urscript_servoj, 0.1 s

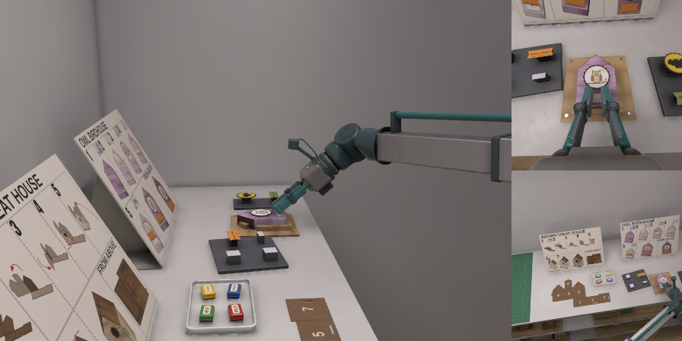R joints -30 85 272 257 47 -64 107, 897 672 53, -1 76 -65, 100 1 0, 14. Torso joints 623. Camera -326 796 442, 97 -5 -24, -6 -100 0
servoj([-0.5319, 1.4777, 0.272, 0.257, 0.8173, -1.1183, 1.8618])
rq_move(218)
set_torso([0.623])

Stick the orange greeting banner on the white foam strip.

servoj([-0.5341, 1.4851, 0.272, 0.257, 0.8094, -1.1271, 1.8688])
